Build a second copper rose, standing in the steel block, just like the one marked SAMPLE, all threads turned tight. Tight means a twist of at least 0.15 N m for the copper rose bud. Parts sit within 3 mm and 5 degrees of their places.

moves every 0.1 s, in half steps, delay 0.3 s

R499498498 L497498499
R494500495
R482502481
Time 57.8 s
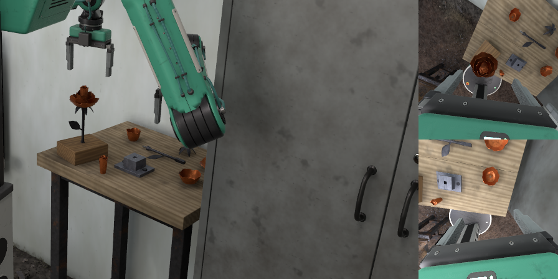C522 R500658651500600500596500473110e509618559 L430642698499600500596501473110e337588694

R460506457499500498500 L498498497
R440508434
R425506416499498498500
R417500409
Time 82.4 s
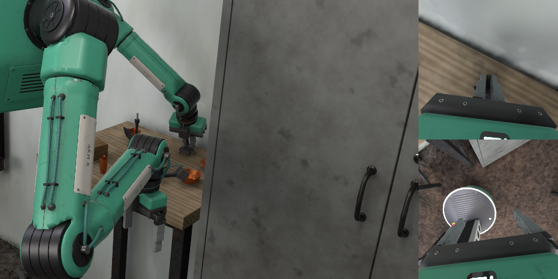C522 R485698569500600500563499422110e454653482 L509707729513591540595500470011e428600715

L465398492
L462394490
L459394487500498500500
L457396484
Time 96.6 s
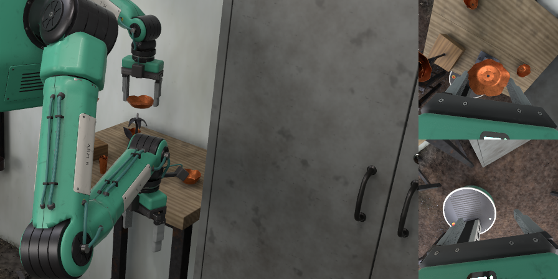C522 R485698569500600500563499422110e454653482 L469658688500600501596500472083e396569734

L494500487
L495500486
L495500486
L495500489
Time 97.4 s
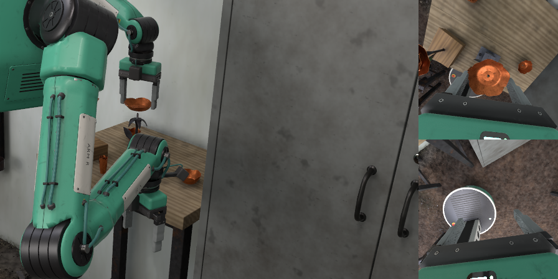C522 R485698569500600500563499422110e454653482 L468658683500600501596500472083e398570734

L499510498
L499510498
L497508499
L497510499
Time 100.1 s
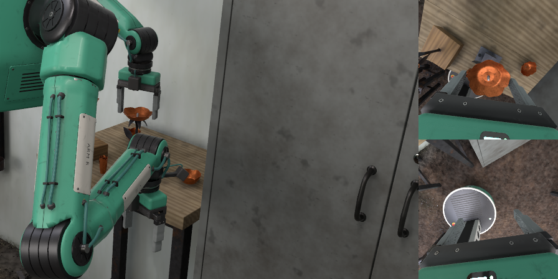C522 R485698569500600500563499422110e454653482 L468666683500600500596500472095e399573733

L578462511500498500500
L603488504
L610514490500496500487e596516460
L600540472500496500500e596528453
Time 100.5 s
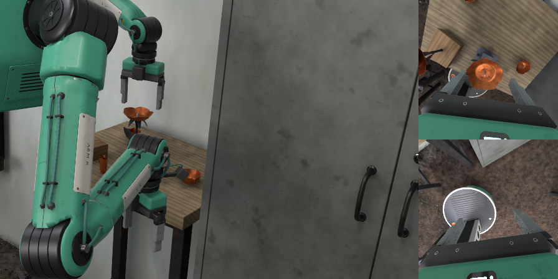C522 R485698569500600500563499422110e454653482 L472657684500600501596500472095e400569733

L584560459500496500500e588544451
Re501502502 L569576452499496498500e580554450
L555588452501496497500
L541600454501496497500
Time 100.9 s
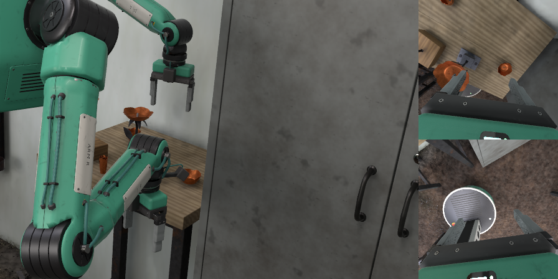C522 R485698569500600500563499422110e454653482 L491658684500600500596500474095e418572726

L530602460
L518600470502498499500
L508588480502498499500
L500566490
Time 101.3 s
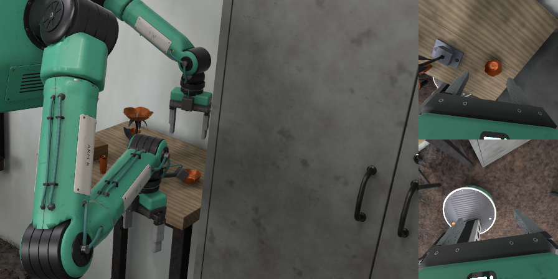C522 R485698569500600500563499422110e454653482 L505674674499600500597501476084e433584716

L498542497
L497520499
hold
L497500499
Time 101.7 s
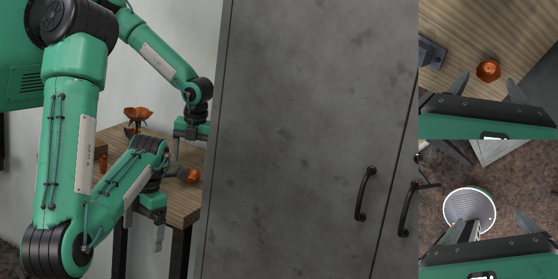C522 R485698569500600500563499422110e454653482 L510695669499600500598501478082e438596708

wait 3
L497500499
L497504499500498500500
L498508501
L498508501
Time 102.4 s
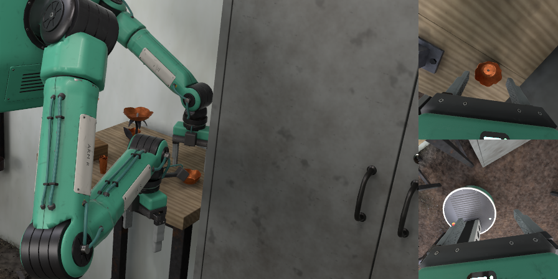C522 R485698569500600500563499422110e454653482 L510698669500600501598500478082e438597707

L497508499500498500500
L497508499
L497508499
L498508501
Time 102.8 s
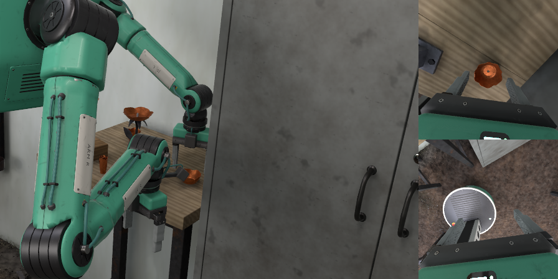C522 R485698569500600500563499422110e454653482 L510699669500600501598500479082e438598707

L498510501499500498500
L497510499
L497508499
hold
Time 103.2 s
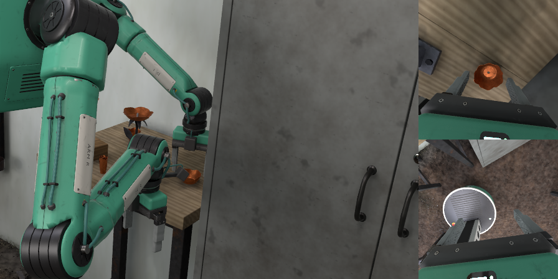C522 R485698569500600500563499422110e454653482 L510701669500600501598500480082e438600706

hold
hold
L497498499500500500460
L497498499500500500460
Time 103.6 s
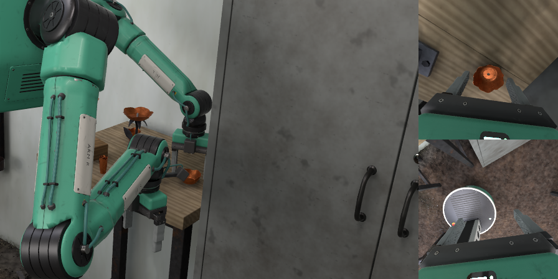C522 R485698569500600500563499422110e454653482 L510703669500600500598500480082e438601706

L500498500500500500460
L500498500500500500490
L497496499500500500490
L497490499500500500490
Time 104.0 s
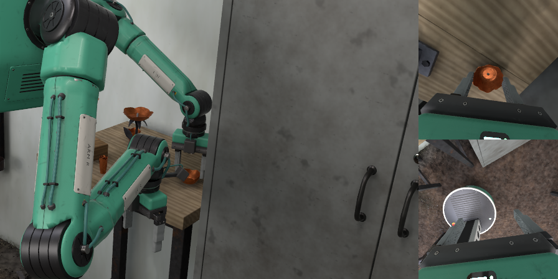C522 R485698569500600500563499422110e454653482 L509703669500600500598500480062e438601706

L496478501
L492454503
L486430505
L479408512500502500500
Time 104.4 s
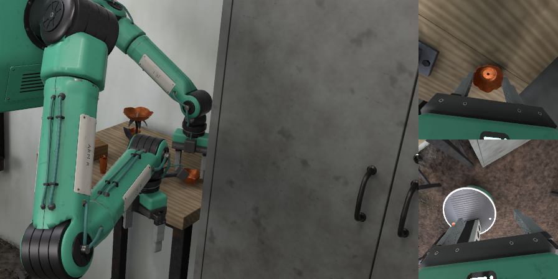C522 R485698569500600500563500422110e454653482 L510703669500600500598500480062e438601706

L469398514500504500500e471432542
L462392519500504500500e465428544
L459394521500504500500e462428541
L454398525498504501500
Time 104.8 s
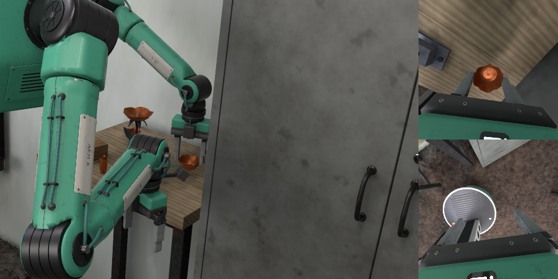C522 R485698569500600500563500422110e454653482 L508693669500600500598500480062e435592711

L448402526498504501500
L438410530501504502500
L430422536501504502500
L418444542498504501500
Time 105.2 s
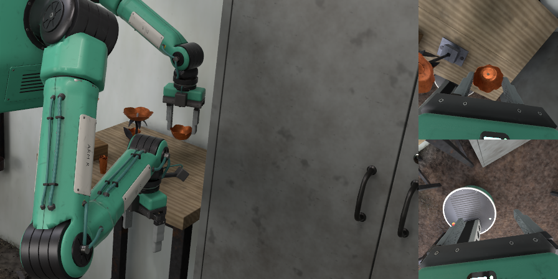C522 R485698569500600500563500422110e454653482 L500669674501600500597499476062e427578720

L411470547498504501500
L416502544
L427520538501502502500e434504521
L451516524e457500512
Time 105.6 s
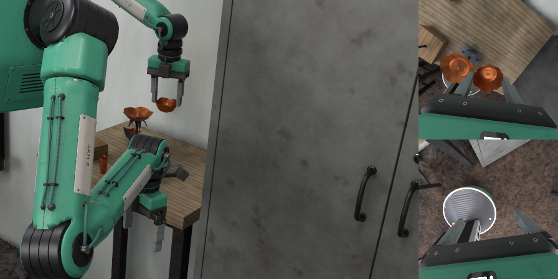C522 R485698569500600500563500422110e454653482 L488654680501600500597499474062e411568729

L473504514
L488498504
hold
hold
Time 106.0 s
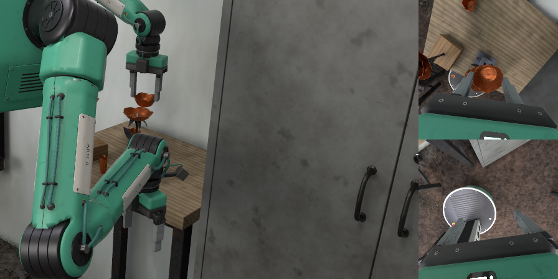C522 R485698569500600500563499422110e454653482 L472654689500600500596500472062e397567734

hold
L498498497
L497498492
L495498489
L494500487
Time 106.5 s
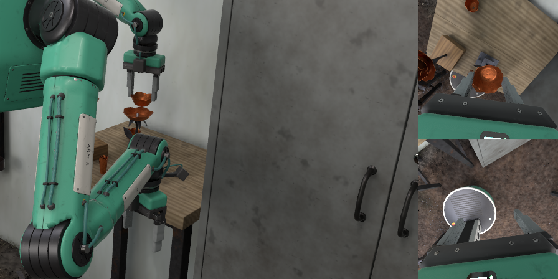C522 R485698569500600500563499422110e454653482 L470655690500600500596500472062e395567734

L494500487
L496498488
L496498488
L496498488
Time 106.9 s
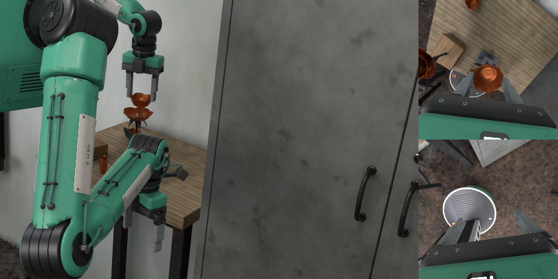C522 R485698569500600500563499422110e454653482 L469655688500600500596500472062e395567734

L495500489
L495500489
L494500487
L494500487
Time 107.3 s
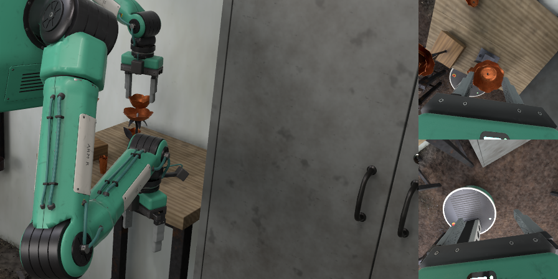C522 R485698569500600500563499422110e454653482 L469655686500600500596500472062e396568734

L496504491
L497508492
L498508497
L499508498
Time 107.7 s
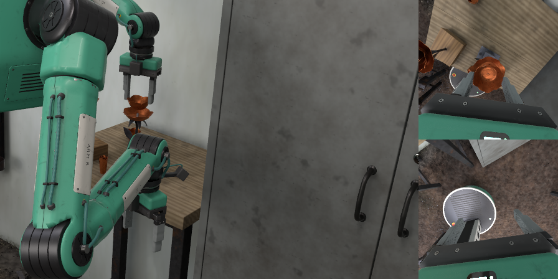C522 R485698569500600500563499422110e454653482 L468655683500600500596500472062e397568734

L499508498
L499510498
L499510498
L497510499
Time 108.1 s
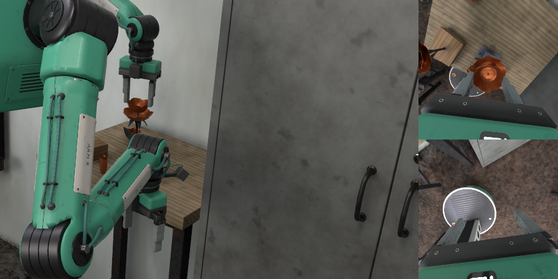C522 R485698569500600500563499422110e454653482 L468657683500600500596500472062e398569734

L497510499
L499510498
L499510498
L499508498
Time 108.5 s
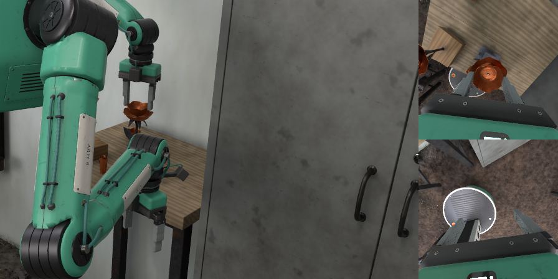C522 R485698569500600500563499422110e454653482 L468660683500600500596500472062e398570734

L497506499
hold
L499498498
L499498498
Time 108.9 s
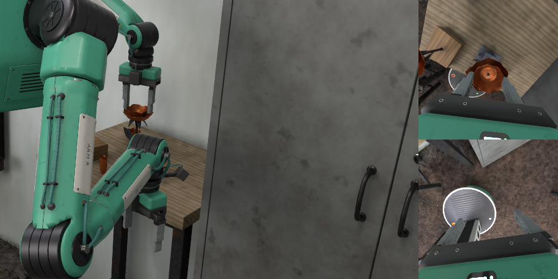C522 R485698569500600500563499422110e454653482 L468662683500600500596500472062e399572734

hold
hold
hold
hold
L497498499500500500512
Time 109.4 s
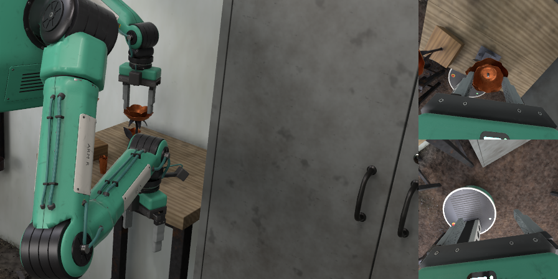C522 R485698569500600500563499422110e454653482 L468662683500600500596500472062e399572734

hold
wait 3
L499490498
L498480501
L496468512500502500500
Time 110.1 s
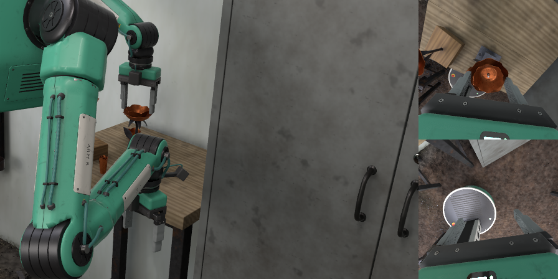C522 R485698569500600500563499422110e454653482 L468662683500600500596500472074e398572734

L493462529
L489480561500502500500
L487506590
L484532603500502500500
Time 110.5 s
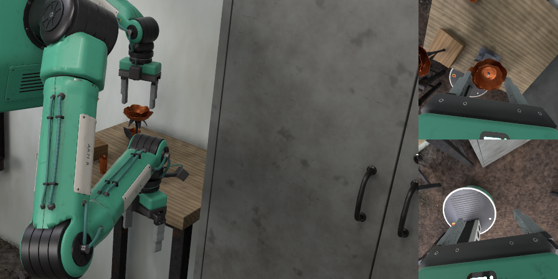C522 R485698569500600500563499422110e454653482 L468658685500600500596500471074e397570734

L484546603500504500490e459516507
L485556598502506499500
L486562592
L485570588502504499500
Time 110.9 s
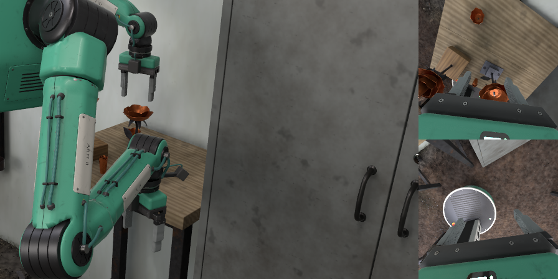C522 R485698569500600500563499422110e454653482 L466659700500600500595500470074e387570736

L488574584500504500500
L488580581500504500500
L490580573
L491576557502502499500e518536495
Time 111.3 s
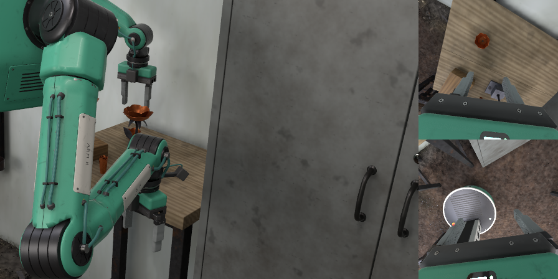C522 R485698569500600500563499422110e454653482 L463674722500600500594500466064e381575737

L494566541502502499500
L498546521
L497526507
L500510500
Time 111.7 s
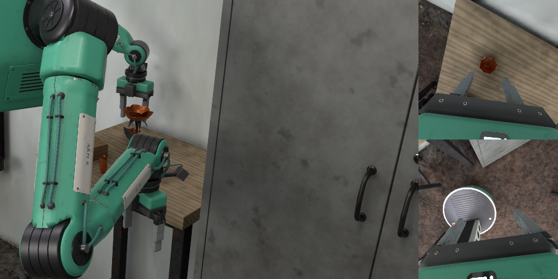C522 R485698569500600500563499422110e454653482 L461689736500600499594500465064e382584736

hold
hold
hold
hold
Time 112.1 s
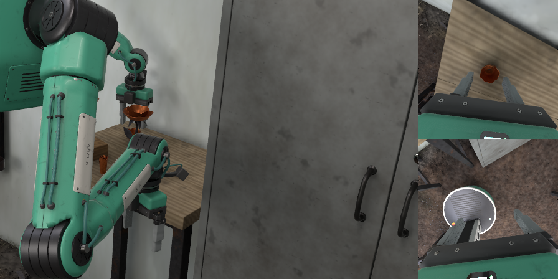C522 R485698569500600500563499422110e454653482 L460696739500600500593500464064e384587735

hold
L499496496
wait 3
L500500500
L502502499500502500500
L502506499
L502508499500502500500
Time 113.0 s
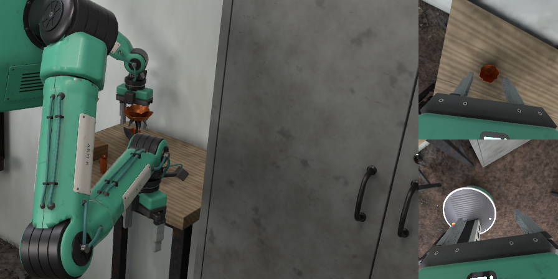C522 R485698569500600500563499422110e454653482 L460696738500600500593500464064e384587735

L502508499
L500508500502502499500
L499508498
L499508498
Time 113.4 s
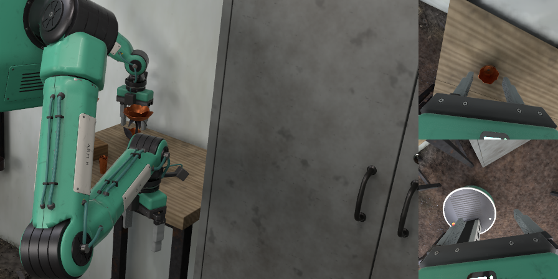C522 R485698569500600500563499422110e454653482 L461697738500600500593500463064e385588735

L499508498
L499508498
L499506498
L499502498
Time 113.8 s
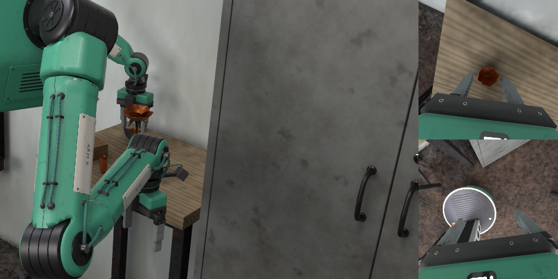C522 R485698569500600500563499422110e454653482 L461699738500600500593500462064e386589735

hold
hold
L499498498500500500460
L499498498500500500460
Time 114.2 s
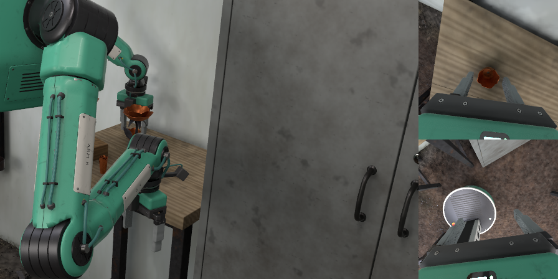C522 R485698569500600500563499422110e454653482 L461701739500600500593500462064e386590735

L499498498500500500460
L499498498500500500460
L499498498500500500490
L499498498500500500490
L499494498500500500490
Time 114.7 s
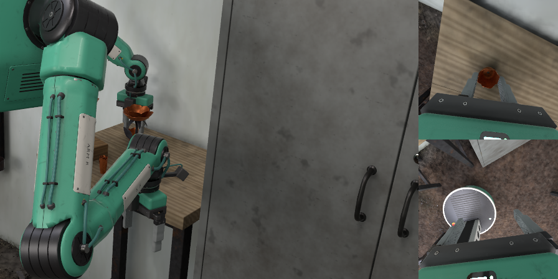C522 R485698569500600500563499422110e454653482 L461701738500600500593500462044e386590735

L499488498
L499470496500502500500
L500448490500506500500
L502426482500512500500
L505408472500518500500
L507398464500522500500e486444507
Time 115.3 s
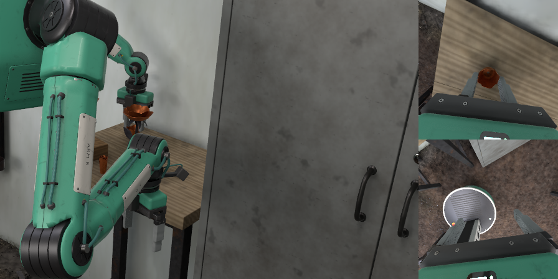C522 R485698569500600500563499422110e454653482 L461698738500600500592500462044e385589735

L508398455501524502500
L509400450501528502500
L511404446498530501500
L512408440498532501500
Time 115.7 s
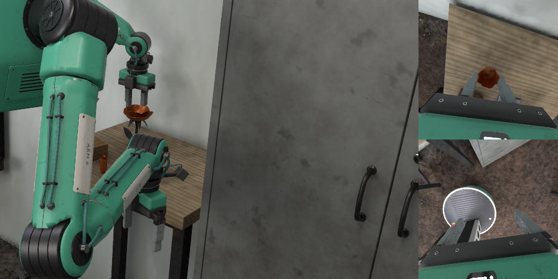C522 R485698569500600500563499422110e454653482 L462679732501600500586499450044e381580737

L512414433498532501500
L515422424500532500500
L518434414500530500500e533464494
L519452404500528500500
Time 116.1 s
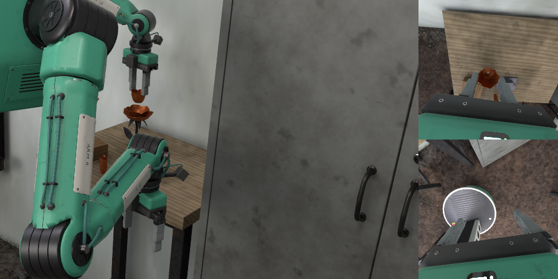C522 R485698569500600500563499422110e454653482 L465660721500600500573500432044e380571737

L522476398500526500500
L519500401500524500500
L519516411500518500500
L512518433498512501500
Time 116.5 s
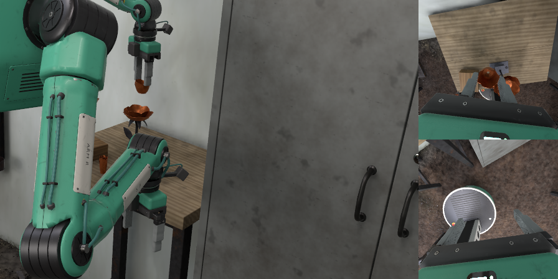C522 R485698569500600500563499422110e454653482 L469648703501600500557500418044e385564736

L508508458
L502498479499504498500
hold
L498498497
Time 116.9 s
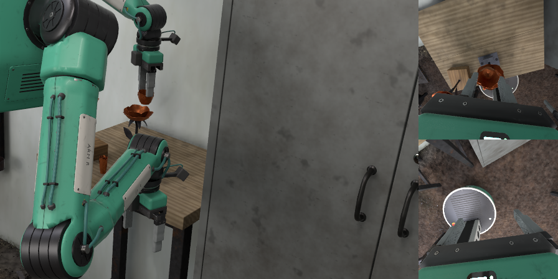C522 R485698569500600500563499422110e454653482 L473650687500600500547500412044e397565734

hold
hold
L496498498
L492498496
L488498494
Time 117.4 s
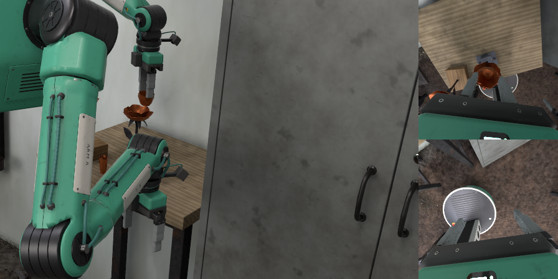C522 R485698569500600500563499422110e454653482 L473650685501600500546499411044e399565733

L488498494
L488500494
L489500495
L488500494
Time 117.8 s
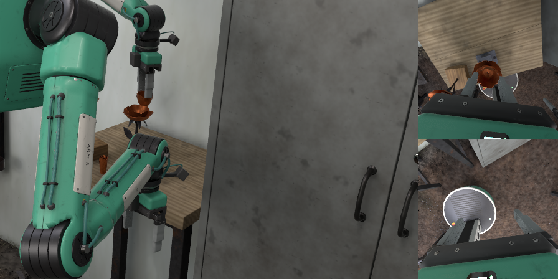C522 R485698569500600500563499422110e454653482 L472650685501600500546499411044e398565734

L488500494e502492499
Re501502502 L488502494e502494499
L491504494
L492506496
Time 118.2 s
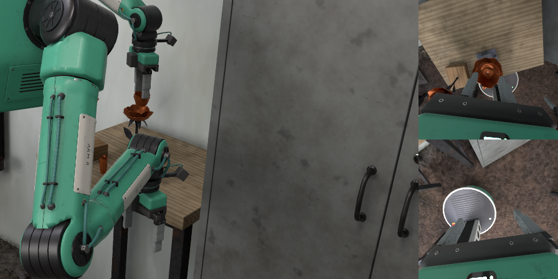C522 R485698569500600500563499422110e454653482 L470651684501600500546499411044e397565734

L496506498
L496508498
L496510498
L496510498
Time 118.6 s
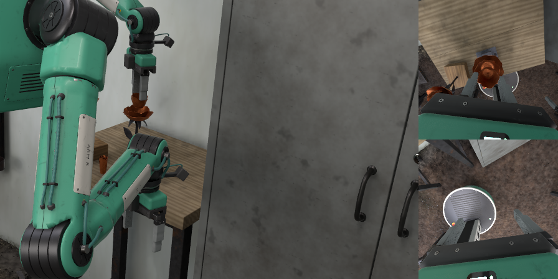C522 R485698569500600500563499422110e454653482 L468652683501600500546499411044e397565734

L499510498
L499508498
L499508498
L499510498
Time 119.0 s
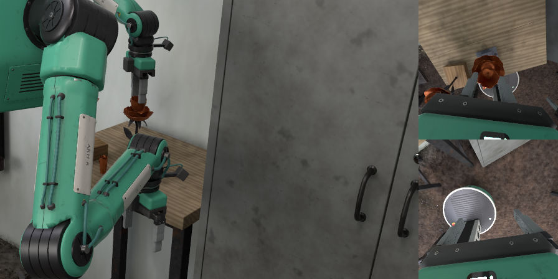C522 R485698569500600500563499422110e454653482 L468654683501600500546499411044e397566734

L499510498
L497510499
L497508499
L499508498
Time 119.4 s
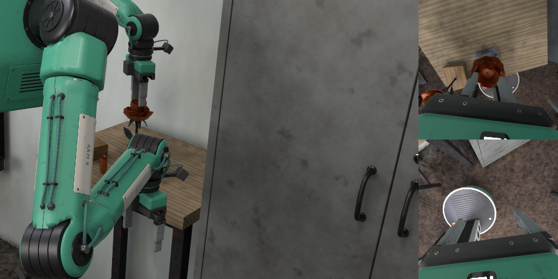C522 R485698569500600500563499422110e454653482 L468656683501600500546499411044e398567734

L499508498
L499508498
hold
L499498498
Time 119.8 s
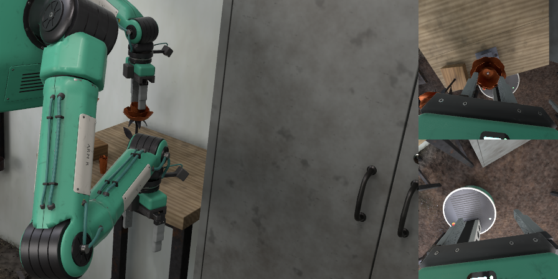C522 R485698569500600500563499422110e454653482 L468659683501600500546499411044e398569734

L497498499
hold
hold
hold
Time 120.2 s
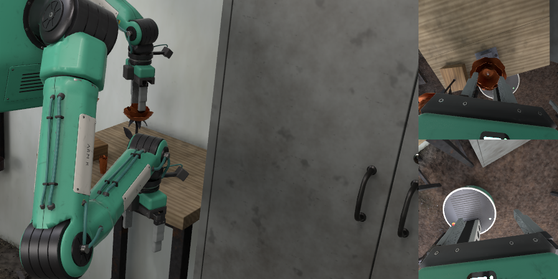C522 R485698569500600500563499422110e454653482 L468659683501600500546499411044e398569734

hold
L499498498500500500511
hold
hold
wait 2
